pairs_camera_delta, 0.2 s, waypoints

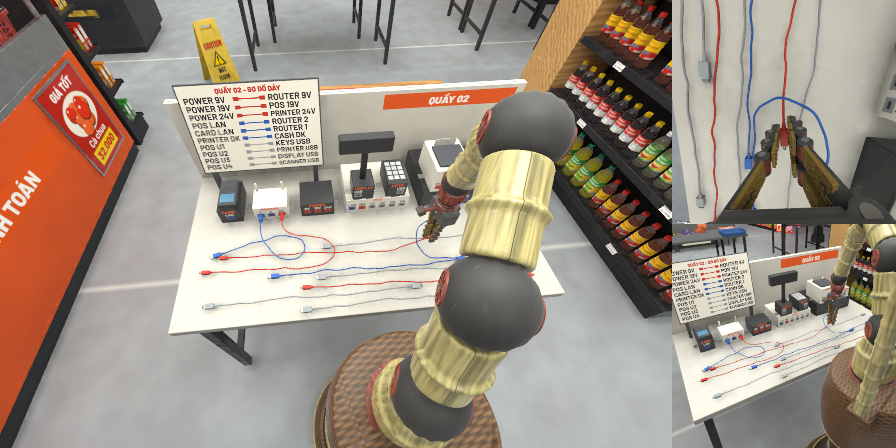R 334 41 1028, 0 57 82, -25 -80 55, 12. Base. Camera 1734, 0 -58 -82

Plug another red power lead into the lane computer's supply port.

position x=-34 y=-23 z=-14 rotation rx=-0.6 ry=-8.1 rz=-11.4 grip=-12 | base forward=+0 left=+0 turn_left=+0.0
